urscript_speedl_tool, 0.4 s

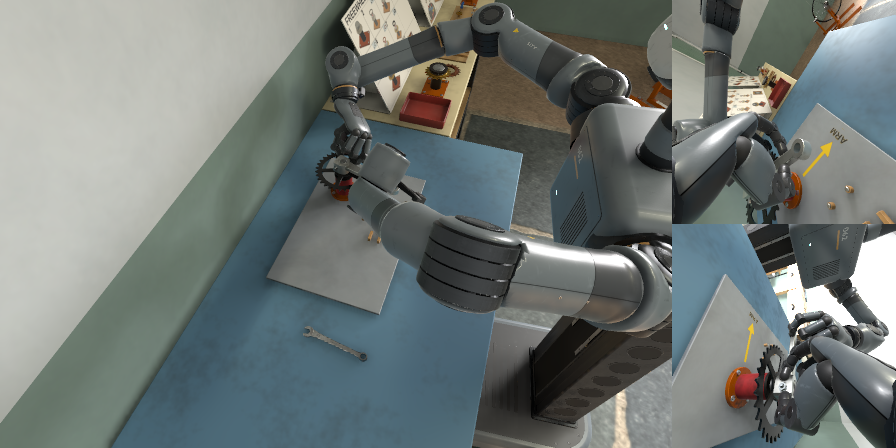R -1 743 771, -41 78 -47, 64 -13 -76, 6, tips 14 29 108, 25 59 109, 6 44 67, -13 40 59. L 76 743 697, -28 94 21, -41 8 -91, 4, tips 17 -31 107, 25 -59 109, 6 -45 63, -14 -43 56. Camera 1682, -2 79 61, 100 3 0

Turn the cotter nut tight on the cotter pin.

speedl(in_tool([-0.002, -0.001, -0.001, 0.53, -0.14, -0.43]), a=5) # right
rq_move(244) # right
set_thumb([0.000, 0.000, 0.000]) # right
set_index([0.000, 0.000, 0.000]) # right
set_middle([0.000, 0.000, 0.000]) # right
set_ring([0.000, 0.000, 0.000]) # right
speedl(in_tool([0.000, 0.000, 0.000, 0.00, 0.00, 0.00]), a=5) # left
rq_move(255) # left
set_thumb([0.000, 0.000, 0.000]) # left
set_index([0.000, 0.000, 0.000]) # left
set_middle([0.000, 0.000, 0.000]) # left
set_ring([0.000, 0.000, 0.000]) # left
